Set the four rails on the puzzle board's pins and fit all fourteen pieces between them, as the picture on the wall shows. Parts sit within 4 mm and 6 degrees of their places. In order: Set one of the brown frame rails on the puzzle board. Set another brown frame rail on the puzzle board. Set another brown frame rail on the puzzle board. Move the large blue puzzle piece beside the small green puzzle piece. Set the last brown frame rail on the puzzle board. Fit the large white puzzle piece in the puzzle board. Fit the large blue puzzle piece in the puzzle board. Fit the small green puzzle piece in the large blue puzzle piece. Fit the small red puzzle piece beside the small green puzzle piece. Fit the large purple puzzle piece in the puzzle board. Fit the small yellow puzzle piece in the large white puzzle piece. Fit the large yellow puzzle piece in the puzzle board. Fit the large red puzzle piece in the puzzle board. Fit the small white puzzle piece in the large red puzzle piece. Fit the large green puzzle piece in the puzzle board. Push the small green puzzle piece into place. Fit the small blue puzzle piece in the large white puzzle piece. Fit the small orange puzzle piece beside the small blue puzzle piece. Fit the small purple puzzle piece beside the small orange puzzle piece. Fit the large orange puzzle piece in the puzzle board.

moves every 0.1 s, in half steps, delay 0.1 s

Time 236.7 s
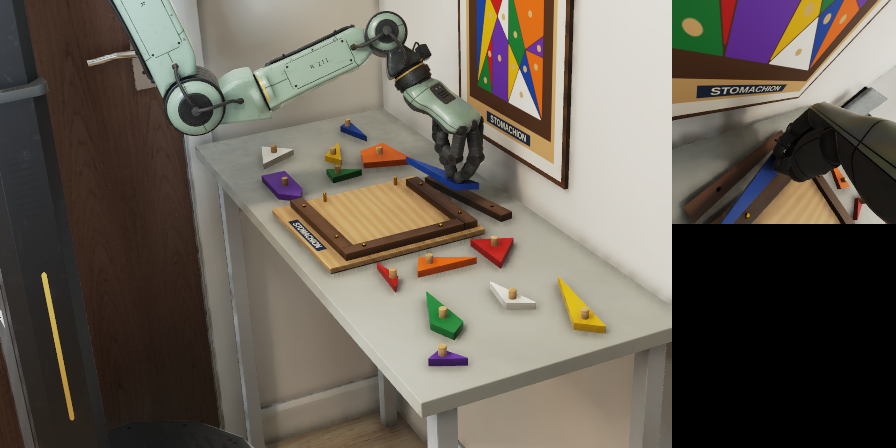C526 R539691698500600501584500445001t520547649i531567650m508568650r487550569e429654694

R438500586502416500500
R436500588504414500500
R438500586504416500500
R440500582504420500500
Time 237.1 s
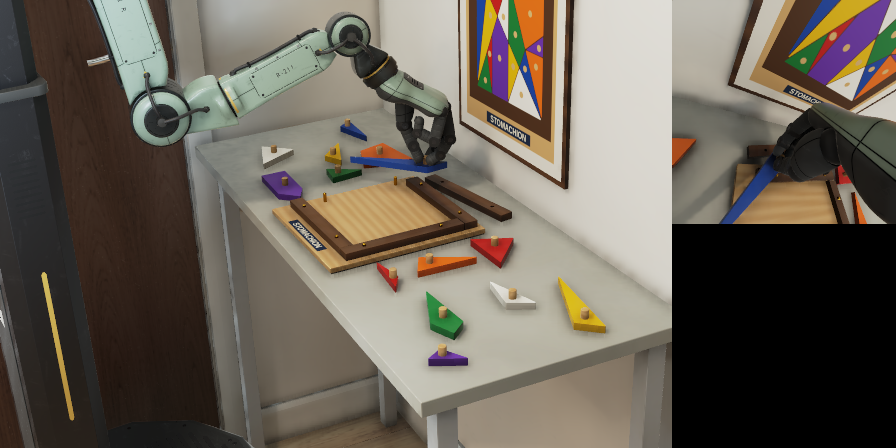C526 R526691716500600500600500503001t520547649i531567650m508568650r487551567e415657692

R444502578504424500500
R456504564504440500500
R470510542504460502500
R484522522504478502500
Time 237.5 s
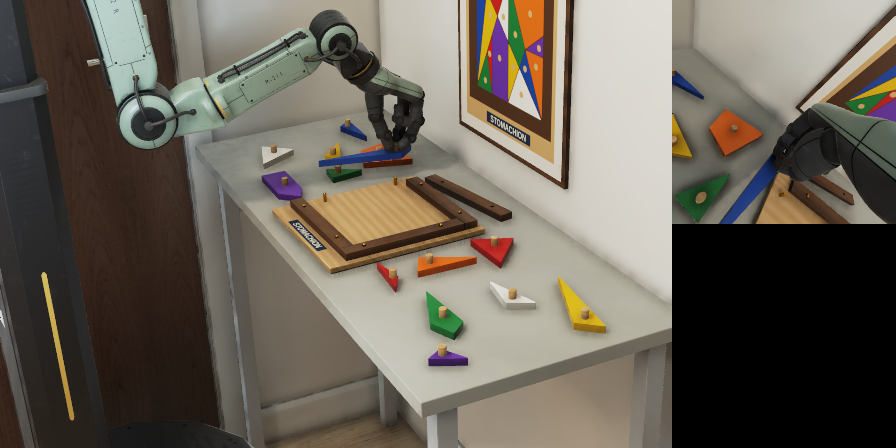C526 R514691733500600501584499554001t520547649i531567650m508568650r487551567e411657691

R494536508
R498544500
R500540500
R502530500
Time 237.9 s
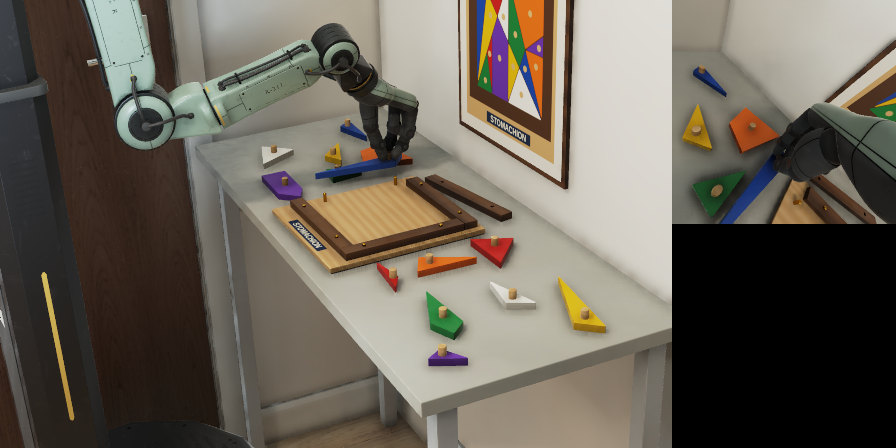C526 R511698735499600503578499562001t520547649i531567650m508568650r487551567e410657690

R500518500
R500508500
hold
hold
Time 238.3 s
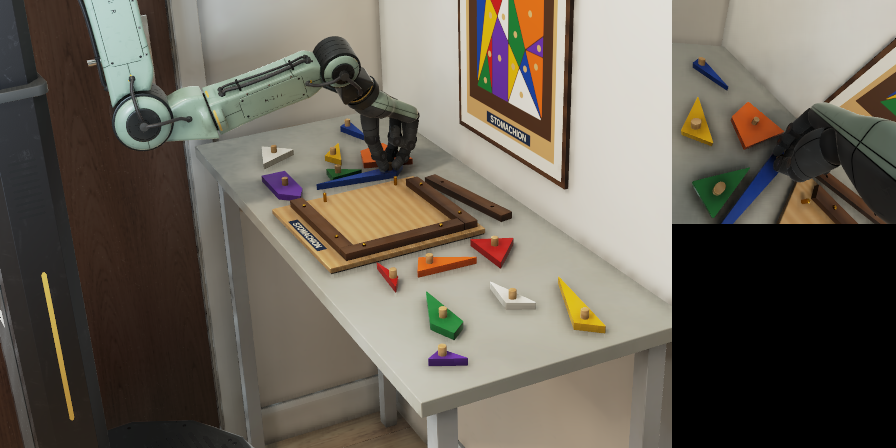C526 R512702735499600503578499562001t520547649i531567650m508568650r487551567e409657690

R500500500t500505498i500497499r500501500
Rt500501500i500499500m500499500r500501500
Rt500499500i500501500m500501500r500499500
Rr500499500
Rt500499500i500501500m500501500
Rt500499500i500501500m500502500
